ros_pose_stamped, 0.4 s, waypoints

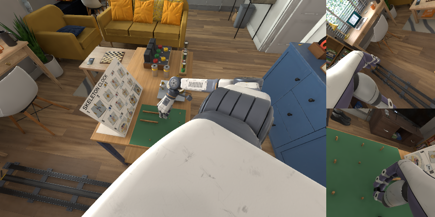R 342 -397 57, 0 0 -100, 7 100 0, 6, tips 15 34 125, 24 55 126, 6 55 126, -10 42 59, -22 41 54. L 539 151 493, 0 0 -100, -100 0 0, 96, tips 15 12 123, 21 -106 124, 4 -106 125, -13 -107 122, -28 -104 102. Base. Head -52 55. Camera 95 -57 737, 36 -45 -82, -78 -62 0
right_pose: {position: {x: 0.3420, y: -0.3972, z: 0.0574}, orientation: {x: -0.037, y: -0.999, z: 0.001, w: 0.002}}
right_gripper: {position: 0.0058}
right_thumb: {thumb_x: 0.0149, thumb_y: 0.0341, thumb_z: 0.1249}
right_index: {index_x: 0.0243, index_y: 0.0546, index_z: 0.1255}
right_middle: {middle_x: 0.0064, middle_y: 0.0553, middle_z: 0.1257}
right_ring: {ring_x: -0.0100, ring_y: 0.0419, ring_z: 0.0591}
right_little: {little_x: -0.0218, little_y: 0.0406, little_z: 0.0536}
left_pose: {position: {x: 0.5394, y: 0.1508, z: 0.4926}, orientation: {x: 0.707, y: -0.707, z: 0.000, w: 0.000}}
left_gripper: {position: 0.0960}
left_thumb: {thumb_x: 0.0151, thumb_y: 0.0120, thumb_z: 0.1231}
left_index: {index_x: 0.0211, index_y: -0.1056, index_z: 0.1242}
left_middle: {middle_x: 0.0040, middle_y: -0.1062, middle_z: 0.1253}
left_ring: {ring_x: -0.0125, ring_y: -0.1069, ring_z: 0.1215}
left_little: {little_x: -0.0281, little_y: -0.1044, little_z: 0.1022}
base: {forward: 0.0000, left: 0.0000, turn_left: 0.000}
head: {pan: -0.901, tilt: 0.959}

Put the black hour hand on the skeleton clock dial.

right_pose: {position: {x: 0.3466, y: -0.4191, z: 0.1074}, orientation: {x: -0.135, y: -0.991, z: 0.001, w: 0.002}}
right_gripper: {position: 0.0000}
right_thumb: {thumb_x: 0.0160, thumb_y: 0.0415, thumb_z: 0.1229}
right_index: {index_x: 0.0235, index_y: 0.0512, index_z: 0.1244}
right_middle: {middle_x: 0.0063, middle_y: 0.0519, middle_z: 0.1243}
right_ring: {ring_x: -0.0100, ring_y: 0.0423, ring_z: 0.0585}
right_little: {little_x: -0.0215, little_y: 0.0405, little_z: 0.0538}
left_pose: {position: {x: 0.5394, y: 0.1509, z: 0.4925}, orientation: {x: 0.707, y: -0.707, z: 0.000, w: 0.000}}
